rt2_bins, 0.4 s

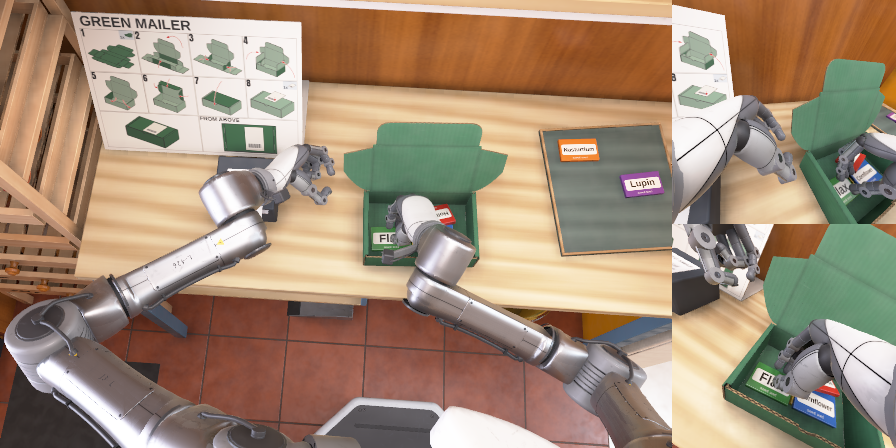R 537 64 52, -2 22 -98, 99 10 0, 10, tips 16 37 134, 25 62 135, 6 64 135, -11 62 131. L 601 193 120, -5 -69 -72, -100 8 0, 11, tips 17 -32 122, 18 -70 123, 7 -47 80, -11 -43 71. Base. Camera 128 144 1246, 33 3 -94, 7 -100 -1

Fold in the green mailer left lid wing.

0 123 101 155 104 122 178 155 126 120 128 128 138 128 128 136 128 128 141 129 128 128 128 128 128 128 227 128 128 128 128 128 128 128 128 128 128 128 128 128 128 128
